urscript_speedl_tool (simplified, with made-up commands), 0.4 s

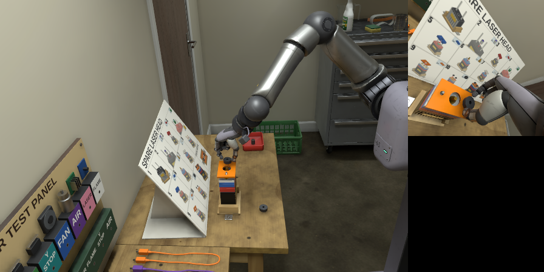R 17 572 861, 0 100 0, -87 0 50, 18, tips 12 18 104, 13 59 105, 6 38 53, -9 35 48. Base. Camera 734, -5 49 87, 100 10 0

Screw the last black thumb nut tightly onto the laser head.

speedl(in_tool([0.008, -0.084, -0.051, 0.00, 0.00, -0.21]), a=5)
rq_move(186)
set_thumb([0.000, 0.000, 0.000])
set_index([-0.003, 0.002, 0.000])
set_middle([0.000, 0.000, 0.016])
set_ring([0.000, -0.002, 0.012])
set_base([0.000, 0.000, 0.000])
